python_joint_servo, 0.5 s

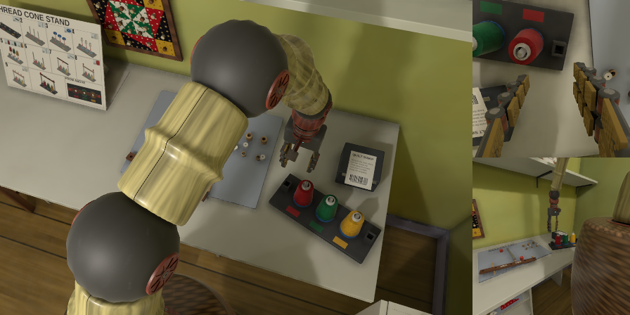R joints 42 30 33 85 1 32 -11, 469 -389 992, 1 1 -100, 54 84 1, 57. Torso joints 412. Base. Camera -16 -197 1931, 49 -2 -87, -13 -99 -4
arm.servo_j([0.732, 0.523, 0.580, 1.486, 0.023, 0.550, -0.185])
arm.gripper.move(0.057)
torso.move(0.412)
base.move(0.000, 0.000, 0.000)

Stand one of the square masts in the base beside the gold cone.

arm.servo_j([0.622, 0.631, 0.538, 1.356, 0.073, 0.613, -0.476])
